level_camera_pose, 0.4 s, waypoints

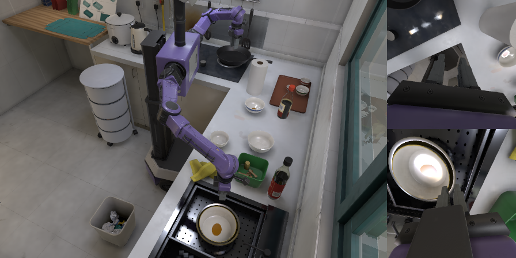R 147 1031 619, 0 100 -8, 9 8 99, 13. L 284 819 1623, 0 100 0, 51 -1 -86, 30. Base. Camera 1899, 1 70 71, 100 -2 0
R537758405500600492509508599013 L571705656500600500551499414030 B500500500

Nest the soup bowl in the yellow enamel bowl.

R553732426501600504513496599016
